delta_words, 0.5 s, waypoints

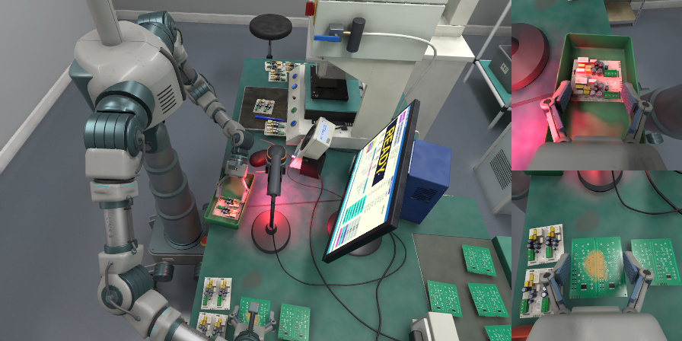R -6 943 259, 10 67 74, 99 1 -15, 83. L -93 975 661, -20 60 -77, -97 0 25, 82. Base. Camera 1759, 0 78 63, 100 0 0

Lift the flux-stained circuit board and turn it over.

R left 23 up 58 away 89 tipaway 11 cw 7 tipleft 12 close 6 L up 8 tipaway 0 B500500500
